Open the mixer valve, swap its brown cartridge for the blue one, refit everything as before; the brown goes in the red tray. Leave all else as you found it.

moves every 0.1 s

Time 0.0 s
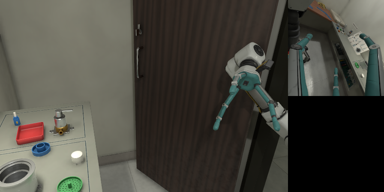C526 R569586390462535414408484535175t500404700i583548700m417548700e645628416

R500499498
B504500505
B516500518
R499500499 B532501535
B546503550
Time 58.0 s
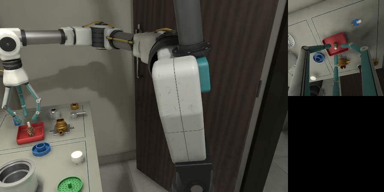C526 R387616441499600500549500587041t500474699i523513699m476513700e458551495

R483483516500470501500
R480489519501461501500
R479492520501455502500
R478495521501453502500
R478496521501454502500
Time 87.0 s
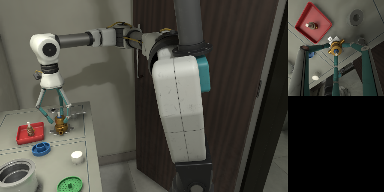C526 R415624450499600500578500563048t500470699i527516700m474515699e480554511

R502499498501424500500
R502499498500425500500
R502499498500425500500e502499501
R502498499500425500500
R502498500501424500500
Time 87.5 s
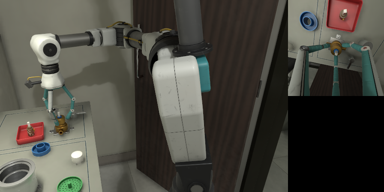C526 R415624450499600500490500599048t500470699i527516700m474515699e480553511

R502499500501424499500
R502499500501424499500
R501499499500425499500e502499501
R501499499500425500500
R501498500500425500500t500502500i497498500m502499500
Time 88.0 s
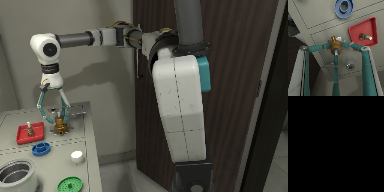C526 R416624450500600500411500546047t500470699i527515700m474515699e480553511

R501499500501425500500t500505500i495497500m504498500
R501499500501426500500
R501499500501437500500t500505500i495497500m504498500e501498501
R501498500500450500500t500505500i499499499m504498500
R501498500500469500500m504498500
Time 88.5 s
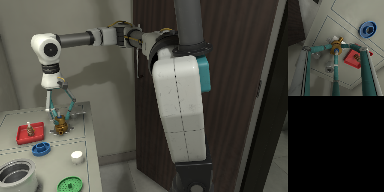C526 R416625450499600501407500463036t500477700i522514700m479512700e481553511

R501498499500485500500t500501500i498498499m501500500
R501499499500505500500t500503499i492494498m505497498
R501499498500522500500
R501500498500542500500t500504499
R501499498500556500500i493496499
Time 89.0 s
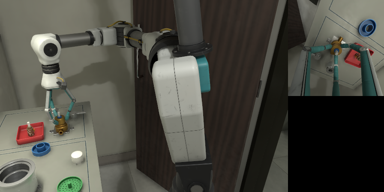C526 R416625450500600500402500480034t500478699i522513700m480512699e481553511

R501499498500567500500
R500499498500571500500e500500500
R500499498500573500500
R500499498500574501500
R500499498500574501500
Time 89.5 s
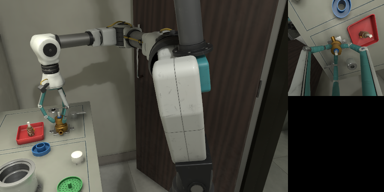C526 R416625450500600501426499567034t500477699i521512700m479511699e480553511

R500499498500574501500
R500499499500574500500e500501500
R499500499500574500500
R499499499500574500500m506499499
R499499499500574501500
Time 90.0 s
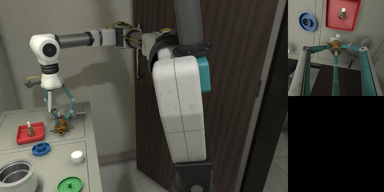C526 R415625450500600501513499599034t500477699i521513700m479511699e480554511

R499499500500574501500e502501501
R499499500500575501500
R499499500500575501500
R500500500500575501500
R500500500500574500500i494499499m506496499e502501501
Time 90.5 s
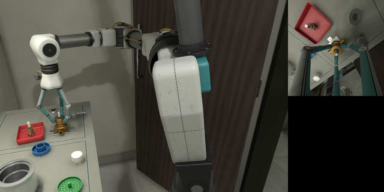C526 R415625450499600501590500544034t500478699i521512700m479514700e480554511

R500500500500574500500
R500499500500574500500
R501499500500574500500m506495498
R501499500500574501500
R501500500500574501500e503500502
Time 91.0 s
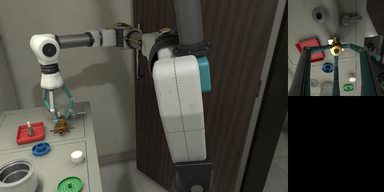C526 R415625450500600500587500451035t500478699i520513700m479514700e480555511

R501500500500574501500
R501499500500574500500
R501499500500574500500i493498498m505494498
R501499500500574500500
R501500499500575501500e502501501
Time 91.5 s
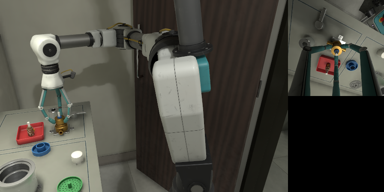C526 R415625451500600501508501400035t500478699i521513700m479513699e480555511

R501500499500573501500
R501499499500565501500
R501499499500552500500
R501499500500535500500
hold
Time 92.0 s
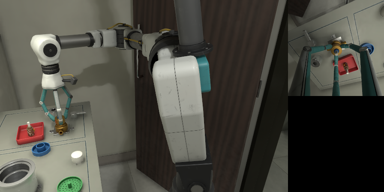C526 R416625450500600501439500420034t500478699i521513700m479513699e480555511

hold
hold
hold
hold
R500500500t500502499i495499499m503496499
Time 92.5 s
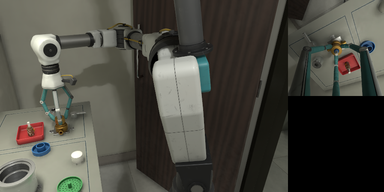C526 R416625450500600501436500423035t500478699i521513700m479513699e480555511

Rt500501500i498500500m501499500
Rt500499500i501500500m499500500
R501499499500498500500t500499500i501501500m499501500
R501499499500492500500t500498500i501501500m498501500
R501498499500482500500t500497500i501501500m497502500
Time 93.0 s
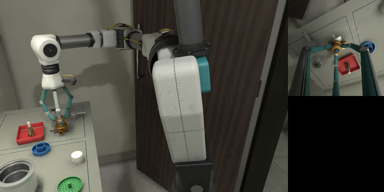C526 R416625451500600500439500421039t500476699i523514700m478514699e480556511

R501497499500464500500t500494500i504502500m495502500
R500497499500447500500m497501500e500497500
R500498499500434500500i502500499
R500498499500428500500t500499500
R500499499501425500500t500499500
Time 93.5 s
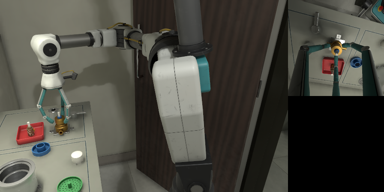C526 R415625451500600500507500400047t500470699i526515699m474515699e480555511

R500499499501425500500
R500499498501424500500e500498500
R500499498500424500500
R500498498500424500500
R500499498500424500500t500502500i498499500m502498500
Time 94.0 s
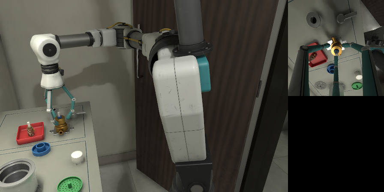C526 R415625450500600500588500452047t500470699i526515699m474515699e480554511

R500499498500424500500t500505500i496498500m504497500
R500499498501426500500e500498500
R501499498501437500500t500505500i496498500m504498500
R501498499501451500500t500505500i496498500m500501500
R501498499500469500500i496498500
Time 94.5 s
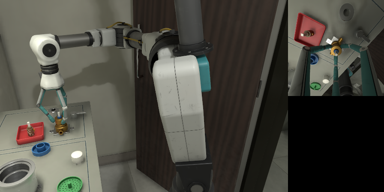C526 R415625450500600501594500534036t500477699i521513699m477513700e480554511

R501498499500485500500t500505500i496497500m500501500
R501499499500504500500t500503499i497497499m507496498
R501500499500522500500i497497499m509495498
R501500499500541500500i496497498m508495498
R500499500500555501500t500503499i495499499m505496499
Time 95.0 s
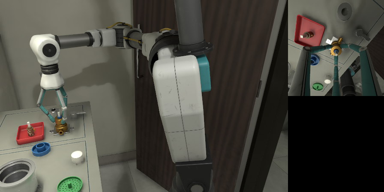C526 R415625450500600501598500517034t500478699i521511699m478513699e480554511

R500499500500565501500e502500501
R501499500500569501500
R501499500500571500500
R501499500500571500500
R501499500499571500500m505494498
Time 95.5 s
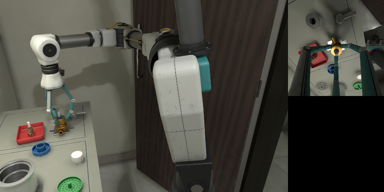C526 R415625451500600501581501441035t500478699i520512700m478513700e480555511

R501499500500570501500e503501502
R501499500500563501500
R501499499500552500500i494500499m503494499
R501499499500534500500
R500499499500519500500
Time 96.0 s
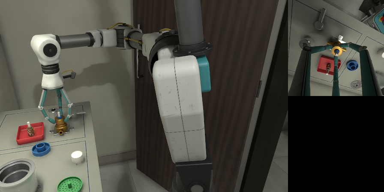C526 R415625451500600501513501401034t500479699i522510700m478512699e480555511

Rt500501500i492502498m505494498
Ri492501498
Rm505495499
Rm504496499
R501499499500503500500t500503499i488500497m506495498
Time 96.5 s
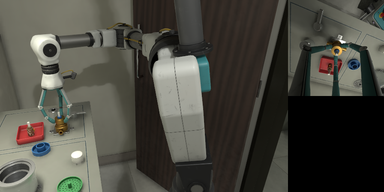C526 R415625451500600501509501400034t500479699i522511700m478511699e480555511

R501499499500520500500t500509498i481497495m512491496
R501499499500535500500t500514495i474493491m519487493
R501498499500535500500m519487493
Rt500513496i473494492m519486493
Ri474496492
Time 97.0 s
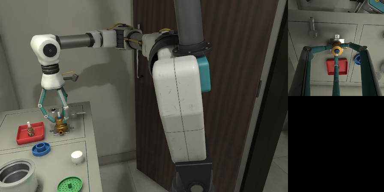C526 R415625451500600501477501403032t500481698i522509699m480513699e480556511

Ri473497492
R501498499500502501500i473498492m518484493
hold
Ri472499492
R500498498500501500500
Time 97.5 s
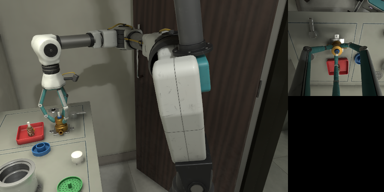C526 R416625451499600500475500403032t500481698i522510699m480513699e481556511

Rt500509497i479499494m513488495
R500499498t500503499i493500498m505496498
Rt500499500i501500500m499500500
Rt500499500i501501500m499501500
Rt500499500i501502500m498501500
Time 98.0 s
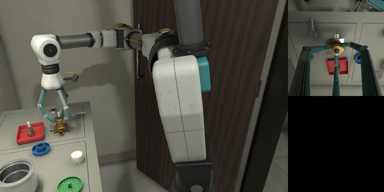C526 R415625451500600500475500403036t500478698i525509699m479513699e480556511

R501499499t500498500i501502500m498501500
Rt500493500i504504500m495503500
R501496499t500491500i504504500m495502500
R501491499t500495501i500503500m498500500
R501479499t500493501i503504500m495502500
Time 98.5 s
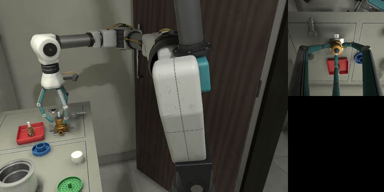C526 R415624451500600500474500403049t500470699i528515699m474516699e480555511

R501468499t500493501i504504500m494503500e500487501
R501460499
R499459501
R494466510
R486476522500501500500
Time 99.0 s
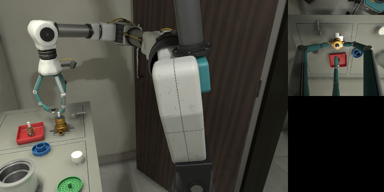C526 R414611452500600500474500403061t500463700i532518699m468519699e480550511

R476489538500502500500
R469501551
R466514556501502500500
R467525554
R475532541
